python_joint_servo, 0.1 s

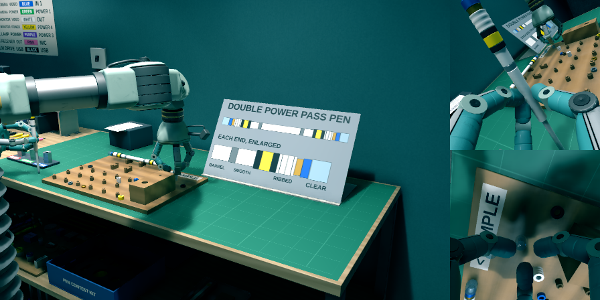R joints 93 35 -103 70 -113 95 19, 606 -268 39, 1 0 -100, -97 22 -1, 21, tips 0 -19 132, 16 9 133, -16 9 132. L joints 54 69 -88 120 -117 -22 -80, 465 148 110, 54 -84 -1, -84 -54 1, 5, tips 0 16 147, 6 -5 144, -5 -6 143. Torso joints 290. Base. Camera -281 -974 446, 82 50 -29, 52 -85 0
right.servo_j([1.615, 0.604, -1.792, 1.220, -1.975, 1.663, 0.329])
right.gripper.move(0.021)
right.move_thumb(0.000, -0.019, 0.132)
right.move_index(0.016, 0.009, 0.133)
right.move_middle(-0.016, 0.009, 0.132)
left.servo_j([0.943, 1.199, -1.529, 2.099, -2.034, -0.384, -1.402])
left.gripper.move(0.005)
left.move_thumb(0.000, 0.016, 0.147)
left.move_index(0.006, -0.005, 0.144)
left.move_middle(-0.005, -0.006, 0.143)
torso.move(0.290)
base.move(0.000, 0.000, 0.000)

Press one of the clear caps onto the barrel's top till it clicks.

right.servo_j([1.613, 0.588, -1.792, 1.196, -1.972, 1.665, 0.320])
right.move_thumb(0.000, -0.018, 0.132)
left.servo_j([0.942, 1.198, -1.533, 2.095, -2.036, -0.382, -1.401])
left.gripper.move(0.000)
left.move_thumb(0.002, -0.006, 0.135)
left.move_index(-0.007, 0.008, 0.134)
left.move_middle(0.003, 0.007, 0.135)
